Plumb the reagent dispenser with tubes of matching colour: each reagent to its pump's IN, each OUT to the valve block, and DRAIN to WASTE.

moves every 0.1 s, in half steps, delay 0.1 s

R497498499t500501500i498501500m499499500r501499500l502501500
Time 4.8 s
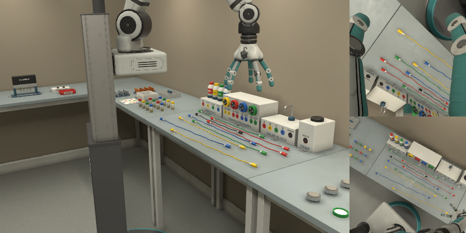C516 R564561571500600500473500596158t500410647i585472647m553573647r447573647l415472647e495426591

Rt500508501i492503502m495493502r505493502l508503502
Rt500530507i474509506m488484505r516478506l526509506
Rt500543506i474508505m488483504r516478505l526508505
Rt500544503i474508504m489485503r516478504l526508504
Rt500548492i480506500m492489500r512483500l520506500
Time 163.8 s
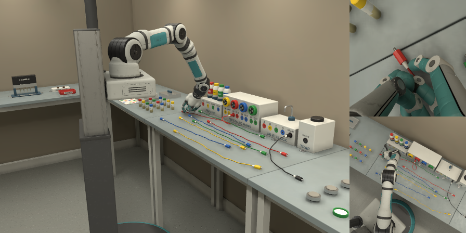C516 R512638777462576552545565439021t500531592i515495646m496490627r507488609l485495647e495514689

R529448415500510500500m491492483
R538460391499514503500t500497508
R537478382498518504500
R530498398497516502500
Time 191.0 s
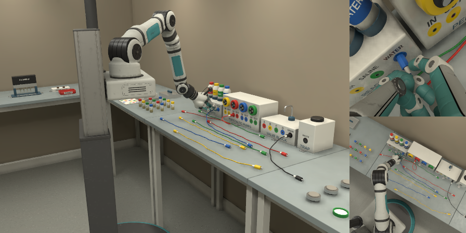C516 R550632750574562527444579474021t500531591i515495647m496490626r507488609l484495647e482502693

hold
R488486491
R474474483498498501500
R453460479492496507500
R439458487488496512500
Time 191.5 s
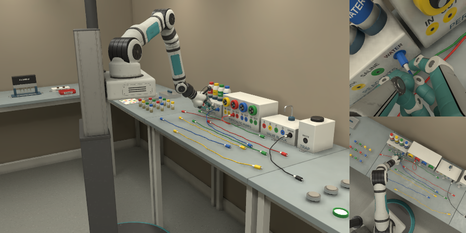C516 R546629748573563527444578472021t500531591i515495647m496490626r507488609l484495647e479495692

R438474530491494512500
R446496574495490515500
R456512594499488514500
R466518592501490513500
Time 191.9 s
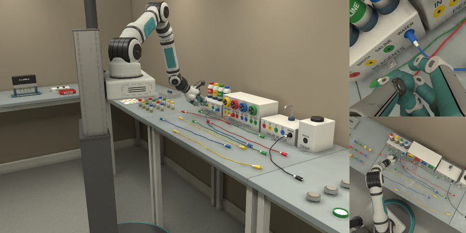C516 R534625758565571528438570465021t500531591i515495647m496490626r507488609l484495647e473494693

R485528572502494511500
R503534552503496510500
R512534528502498508500
R513524513501500506500
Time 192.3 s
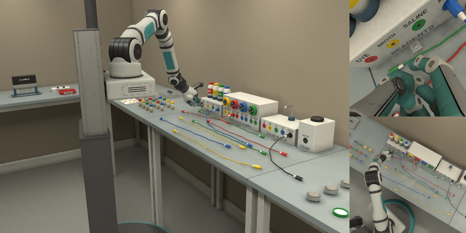C516 R532632772558575531434566463021t500531592i515495647m496490626r508488609l484495647e474503697

R507512503
hold
hold
hold
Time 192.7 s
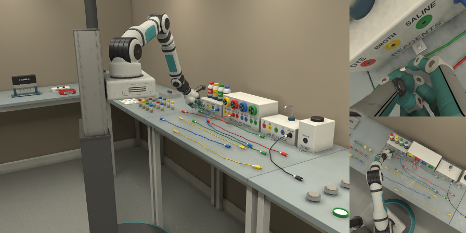C516 R533635774557576531433564463021t500531591i515495647m496490626r507488609l484495647e475505698

R511506503t500497508m494496492r503497492
R522516510t500497508
R526524512t500497509
R520526509m494496493
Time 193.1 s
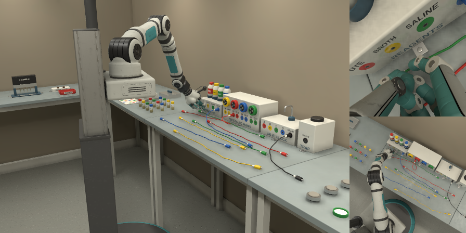C516 R536638775556577531433564463021t500531592i515495647m497490627r507488610l484495647e477510698

R505520501
R490514492r503497492
R476506484
R466500478t500497507
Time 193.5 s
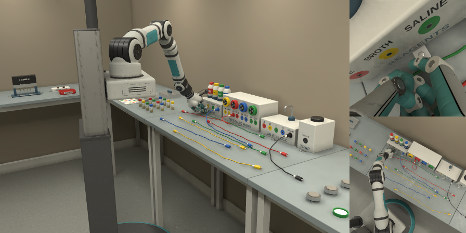C516 R536642775557576531433564463020t500531592i515495647m496491628r507488610l485494647e477512699

R461498477t500497507r504497492l500502500
R461498477l500503500
R462498476
R462498476l500504499
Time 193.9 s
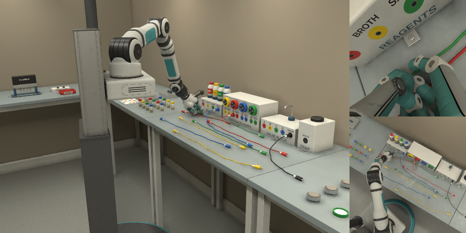C516 R528642771557576531433565463020t500530592i515495647m497491628r507488610l485495647e473508699

R462498479t500498508l499503499
R463496478t500498508
R469482479l499500500
R474468483l499499500
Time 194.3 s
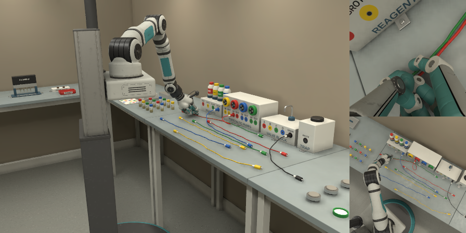C516 R520641767557576531433565463020t500531593i515495647m497491628r507488610l484497646e469504699

R481464488l500498501
R488470491t500497507
R494482494t500497507
hold
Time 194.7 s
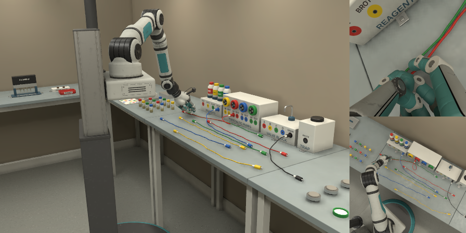C516 R517636765557576531433565463020t500531592i515495647m497491628r507488611l484495647e467498698

Rm494496492
hold
R499496498t500498508m491492483r505495483
R499492498498492504500t500498508
R501486497492482507500
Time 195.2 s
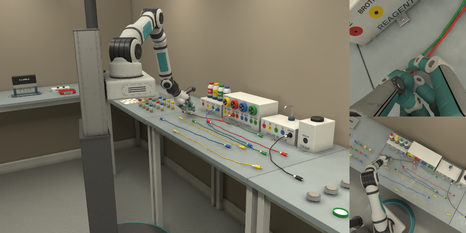C516 R517635765554578532434563459021t500531593i515495647m496490626r508487609l484495647e468498697

R504476495487468510500m491492483
R505472492484454512500
R507470491485446514500
R509474488487444513500
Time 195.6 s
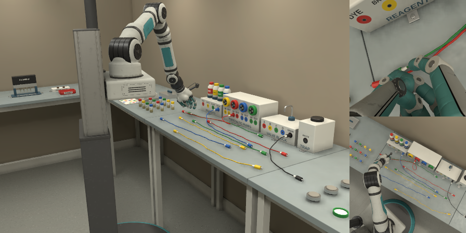C516 R518630764535586538447551432021t500531591i515495647m497490626r507488609l484495647e473490692

R511480487490450511500
R511488487493460509500
R510492485498464508500
R510498485500460507500
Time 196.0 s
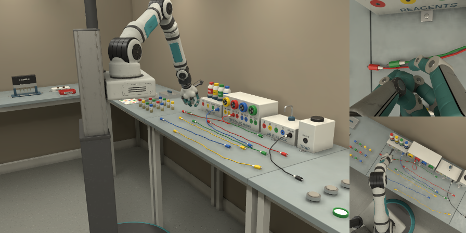C516 R520628762519589542465546418022t500531592i515495647m497490626r508487609l484495647e480487686

R512504486504452507500
R512510488507444508500
R509514495511440507500
R504518500515440505500
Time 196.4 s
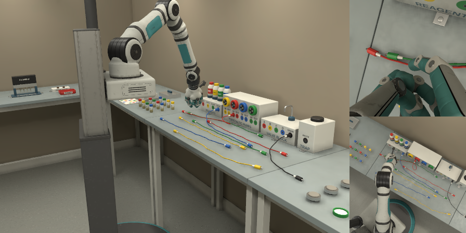C516 R522630761493586550500550413021t500531591i515495647m497490626r508488609l484495647e489491683

R502518503518440503500
R499518505520446502500
R499516505521454499500
R499512505518464499500
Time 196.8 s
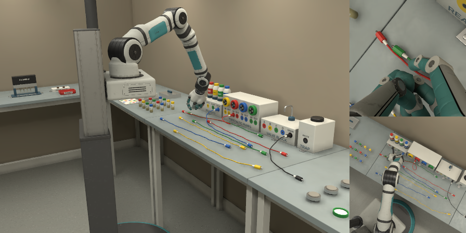C516 R521634763475580554528560425022t500531591i515495647m497490626r508487609l484495647e497501682

R498508504513476499500
R498504501509486499500
hold
R499498498
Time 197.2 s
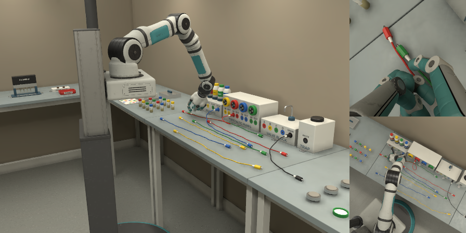C516 R521635763468577556538564433022t500531591i515495647m497489626r508488609l484495647e500506682

R499498498500500500500
hold
hold
R495502503500494500500t500497505m495498495r503498495
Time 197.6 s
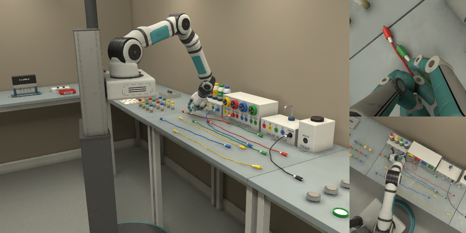C516 R521636763468577556538564433022t500531591i515495647m497489626r508487609l484495647e500506682

R493506509500488500500t500497506
R492512514500482500500t500497507
R491514520500480500500t500497508m495498495r503499495
R490518518500482500500t500498509m495498495
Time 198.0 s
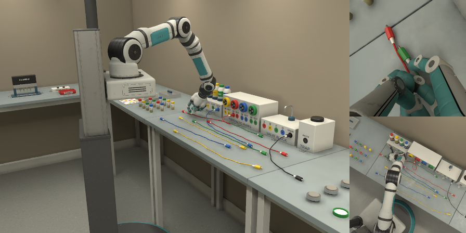C516 R520638767462577552545564438020t500530592i515495647m497491628r508487610l484495647e500512684

R492518514500486500500m495498495
R496514509500492500500t500497506m495498496r503498495
R500508504t500497504r503498495
R501502502
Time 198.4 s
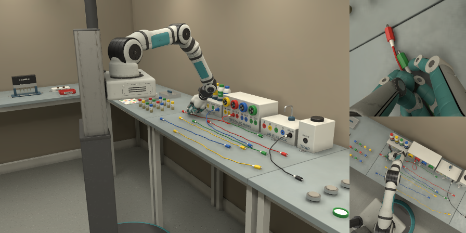C516 R519642769458577549549564441019t500530591i515495647m497492629r507488611l484495647e500518686

Rt500498506
Rt500498507
Rt500498508
Rt500498508i497501500l503500500
Rt500498508
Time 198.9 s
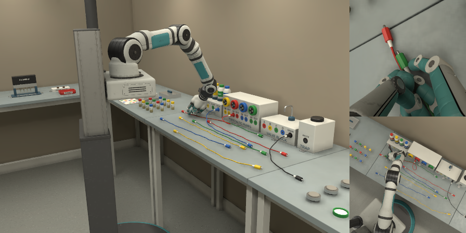C516 R519642770458577549549564441020t500530593i514495647m497491629r507487611l485495647e500519686

hold
Ri497501500l503501500
Rt500497505
Rt500497504i497501500m496498495r503498495
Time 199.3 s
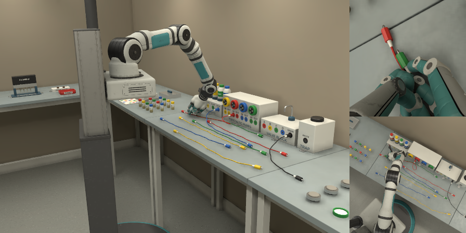C516 R519642770458577549549564441020t500531592i512496647m496492629r507488611l487496647e500519686

Rl503501500
Rt500497506
Rt500498507i497501500
Rl504501499
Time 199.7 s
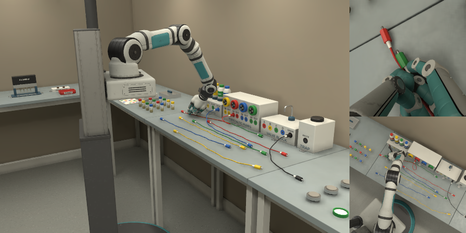C516 R519642770458577549549564441019t500529591i511496648m497491629r507487611l488496648e500519686

Rt500498507
Rt500498508i496501498l504501498
Ri494502497l503501498
Rl505502497
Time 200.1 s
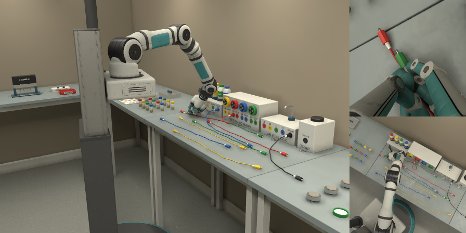C516 R519642770458577549549564441019t500530592i509497648m497492629r507487612l490497648e500519686

Rt500497505l506501497
Rl505501497
Ri496501498l505500498
R498496497
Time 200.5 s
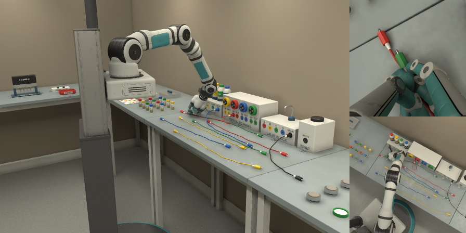C516 R519642770458577549549564441019t500529591i509498648m497492629r507487611l490497647e500519686

Ri496500498l505499498
R499494498
R499490498
R499486498
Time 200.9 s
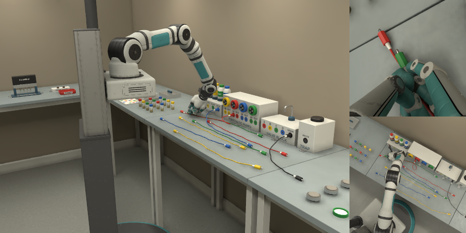C516 R519641770459577549549564441019t500529592i509497648m497492629r507487611l491497647e500518686

R499482498
R498478497
R498472497
R499472498
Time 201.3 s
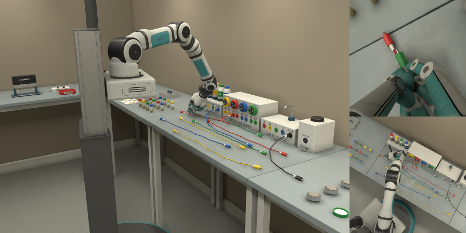C516 R519636769459577549549564441019t500529591i509497648m497492629r507487612l491497647e499514685

R499476498
hold
hold
hold
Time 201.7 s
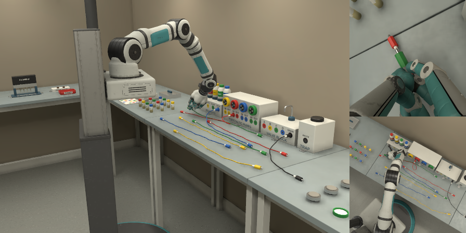C516 R519634769459577549549564441019t500529591i509497648m497492629r507487611l491496647e499512685

R499496498
R499498498
R499508498
R498516497
R498522497
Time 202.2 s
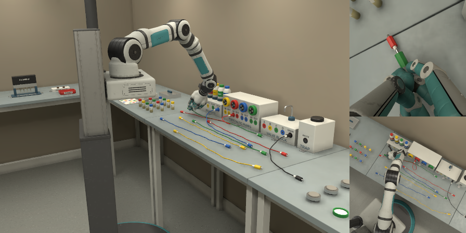C516 R519637769458577549549564441019t500529591i509497648m497492629r507487612l491496647e499514685

R499522498
R499520498
R499514498
hold
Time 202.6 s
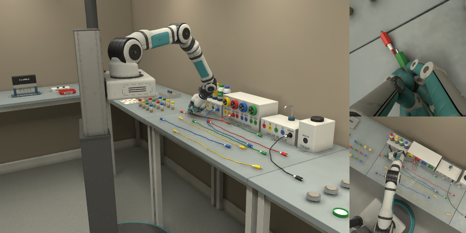C516 R519641770458577549549564441019t500529591i509497648m497492629r507487611l491496647e500518686

hold
hold
Rt500499508i503499500l497499500
hold
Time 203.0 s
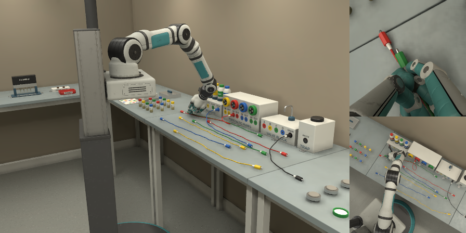C516 R519641770458577549549564441019t500530593i509497647m497492629r507487612l490496647e500518686

hold
Rt500497505i503499500l497499500
Rt500497504i503499500m496497495r503498495l497500500
Rl497500500
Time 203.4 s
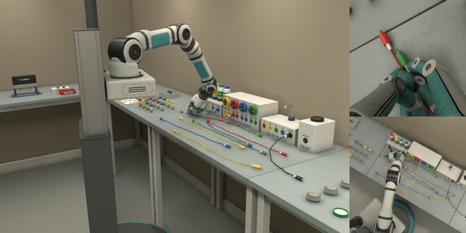C516 R519641770458577549549564441019t500530591i512496647m497492630r507488612l487495647e500518686

Rt500498506i503499500l497500500
hold
Rt500498507i502499500
Rt500498507
Rt500498507i500500499
Rt500499507
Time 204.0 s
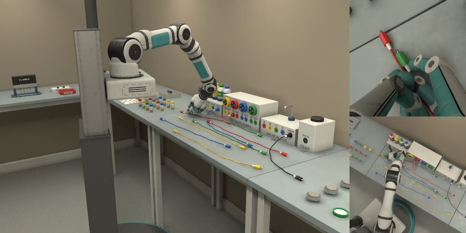C516 R519641770458577549549564441019t500530593i515495647m497492629r507487612l485495647e500518686

hold
R498486497t500498505
R501474495t500497504m496497495
R509470488502498499500
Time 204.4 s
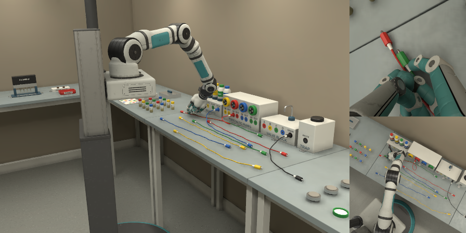C516 R519639769459577549549564441019t500530592i515495646m497492630r507488612l485495647e500516686

R518474480t500497505
R519484477t500498506
R517492481
R507496489t500499507
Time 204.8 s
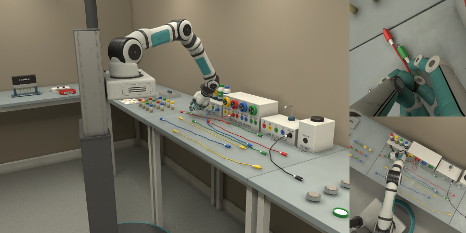C516 R523636765458577549550564442019t500529592i515495646m497492630r507487612l485495647e502513683

Rt500499507
R498498497t500499507
hold
Rt500497505
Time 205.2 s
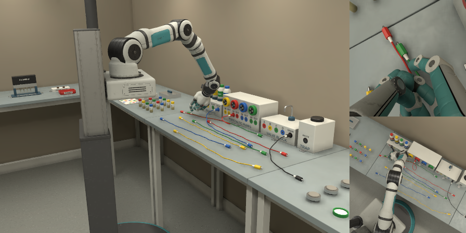C516 R523636765458577549550564442019t500530593i515495646m497492630r507488612l485495647e502513683

Rt500497504
R495502503500496500500m496497495
R487512513500492500500
R482522517500490500500t500498506
R482528517500490500500
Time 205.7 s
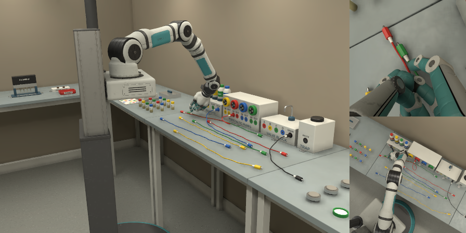C516 R521638767456577547552564444019t500529592i515495646m497492630r507487612l485495647e501517685

R486522515t500499507
R489512513500498500500t500499507
R493502509t500499507
hold
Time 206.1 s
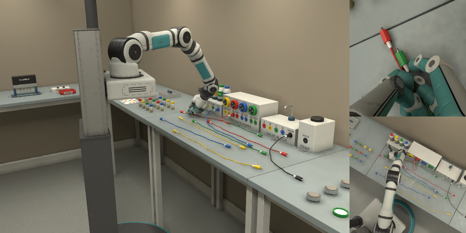C516 R519642770454577545554564445019t500530594i515495646m497492630r507487612l485495647e500522686

Rt500497505
R499496498t500497503
Rt500497504
Ri497501500l503501500
Rt500498506
Rt500498506
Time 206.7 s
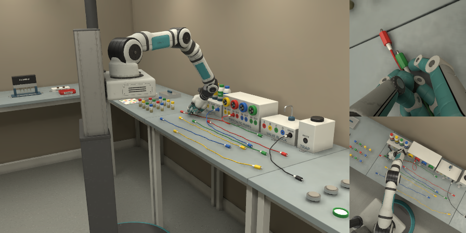C516 R519642771455577545554564445019t500529592i514495646m497492630r507487612l485495647e500522687

Rt500499507i497501500l503501500
Rt500499507
Rt500499507i497501500l503501500
hold
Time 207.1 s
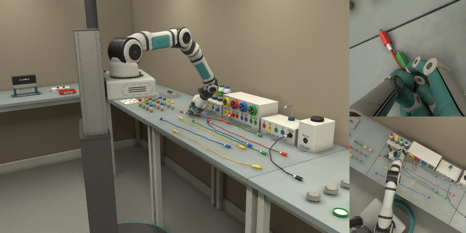C516 R519642771455577545554564445019t500530594i512496647m497492630r507487612l487496648e500522686

Rt500497505l503501499
Rt500497504i497501500l504501499
Rl504501499
Rl503501499
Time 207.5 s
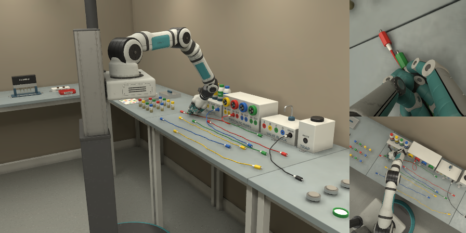C516 R519642771455577545554564445018t500529592i510497648m497492630r507488612l490497648e500522686

Rt500498506i497501499l504501498
Ri496501498l505501497
Rt500499507i495501498l506501497
R499496498i494502497l506501497
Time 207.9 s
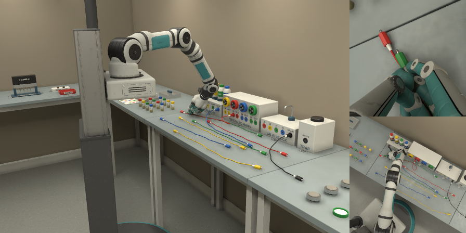C516 R519642771455577545554564445019t500529593i509497648m497492630r507487612l491497647e500522686

R499494498t500499507
R499492498i495501497
R499490498
R499486498
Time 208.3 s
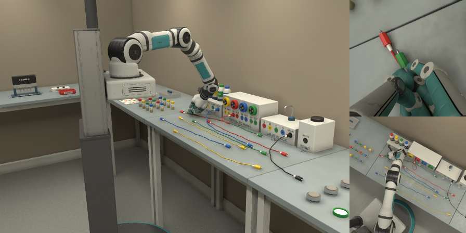C516 R519641771455577545554564445019t500531594i509498647m497492630r507488612l491498647e500521686

R498480497
R498476497
R499474498
R499472498
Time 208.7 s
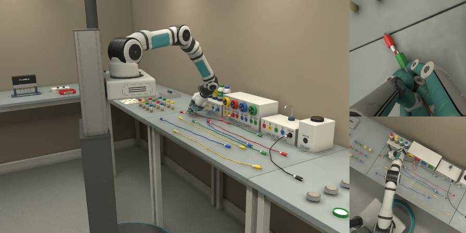C516 R519637771455577545554564445019t500531594i509498647m497492630r507488612l491498647e500518686

R498478497
hold
hold
hold
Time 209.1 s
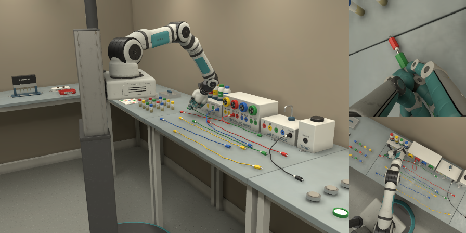C516 R519634771455577545554564445019t500531594i509498647m497493630r507488612l491498647e499515686

hold
R500496496497508499500
R499494491493516500500
R498492485487528501500
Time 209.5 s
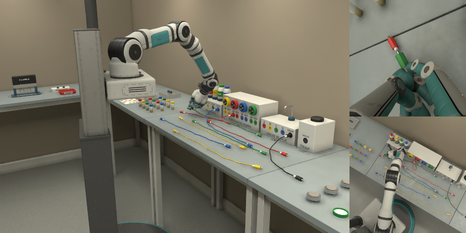C516 R519634770458578546549562439019t500531594i509498647m497492630r507488612l491498647e499513686

R499492482482540501500
R498492478480548498500
R500492477480552498500
R502492476482554497500
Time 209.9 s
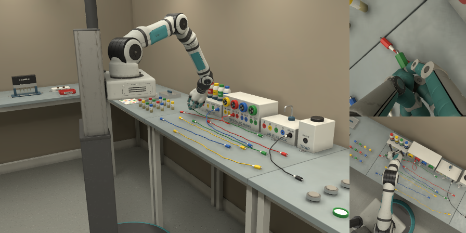C516 R520633766475585546523552418019t500531594i509498647m497493630r507488612l491498647e495503685

R503492477484556496500
R501492478487556494500
R504494479489556493500
R505496481492556491500
